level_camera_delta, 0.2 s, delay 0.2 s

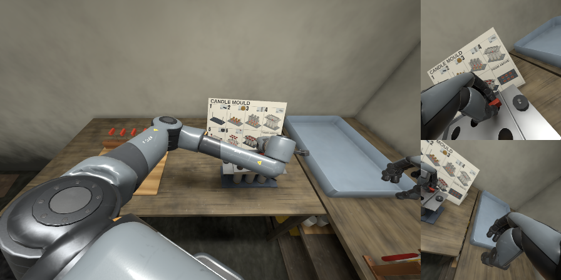R 499 351 180, 0 100 -2, 33 1 94, 34, tips 17 22 123, 26 72 125, 6 72 124, -13 40 66. L 250 494 409, 11 99 11, -1 11 -99, 8, tips 17 -36 123, 25 -61 125, 6 -60 124, -14 -43 56. Base. Head 27 45. Camera 646, 0 70 71, 100 0 0

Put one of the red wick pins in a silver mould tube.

R500500500500500500501t500499500i500500500r500499500 L500503500503500500492t501493498i500506498m500504499r500500500 B500500500
